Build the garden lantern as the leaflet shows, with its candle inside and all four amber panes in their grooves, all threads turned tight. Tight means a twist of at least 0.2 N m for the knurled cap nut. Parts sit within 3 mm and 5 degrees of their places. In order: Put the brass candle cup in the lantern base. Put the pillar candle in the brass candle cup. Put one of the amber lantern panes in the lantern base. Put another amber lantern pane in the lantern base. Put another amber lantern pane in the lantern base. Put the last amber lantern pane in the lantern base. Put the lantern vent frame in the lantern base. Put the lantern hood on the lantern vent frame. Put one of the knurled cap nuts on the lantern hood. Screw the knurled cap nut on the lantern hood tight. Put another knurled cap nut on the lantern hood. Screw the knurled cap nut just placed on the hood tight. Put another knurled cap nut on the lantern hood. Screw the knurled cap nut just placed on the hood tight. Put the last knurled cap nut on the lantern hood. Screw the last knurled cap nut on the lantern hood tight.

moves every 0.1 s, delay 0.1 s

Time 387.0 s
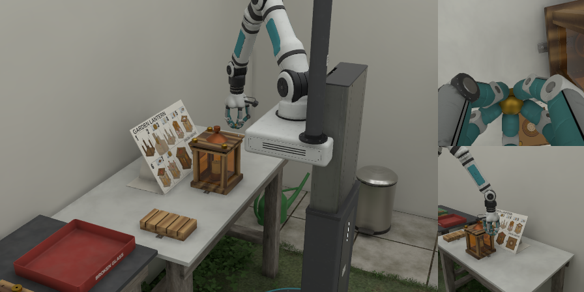C524 R517707789500600501400500495018t500483645i517494646m510514646r489514646l484495646e541563736

R501475468500451500500
R501476468500451500500
R502478467499452499500
R502486467499452499500
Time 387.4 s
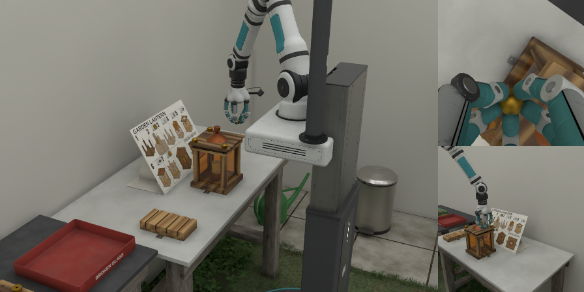C524 R517697775500600501429500429018t500483645i517494646m510514646r489514646l484495646e545553722

R502500468500452500500
R502513474500461500500
R501522484499476500500
R501520493499489500500
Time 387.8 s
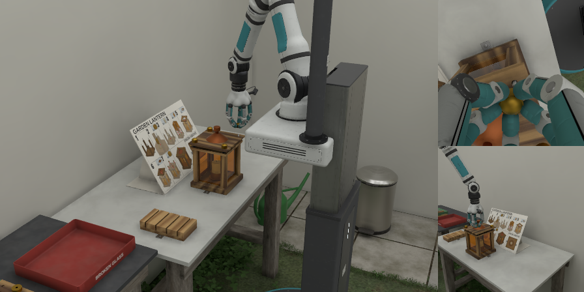C524 R518698763500600501484501401018t500483645i517494646m510514646r489514646l484495646e546550715

Rt500507496i489505493m494491494r508492494l511502494
R501501500t500508496i487505493m493489493r509490493l512502493
Rt500506497i491504495m495493495r507493495l509501495
Rl508501496
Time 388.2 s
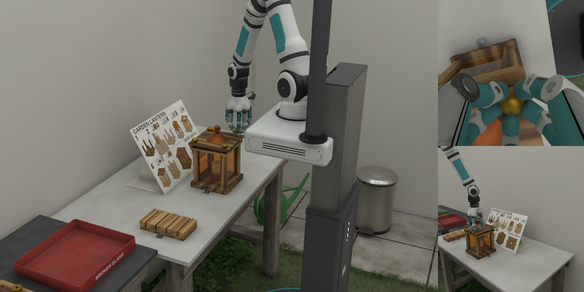C524 R518702762500600500489500401019t500483645i517494646m510514646r489514646l484495646e544552718

hold
hold
R501499501
hold
hold
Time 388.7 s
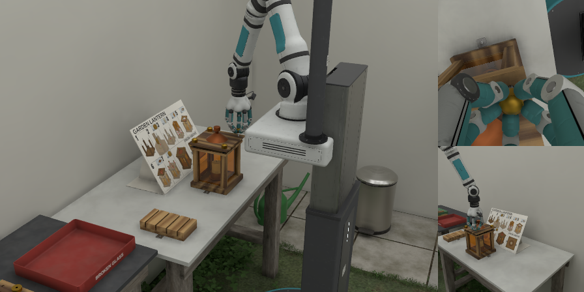C524 R518702762500600500489500401019t500483646i517494646m510514646r489514646l484494646e544552718

hold
R500501499
R501502499
R501503499
R501504500
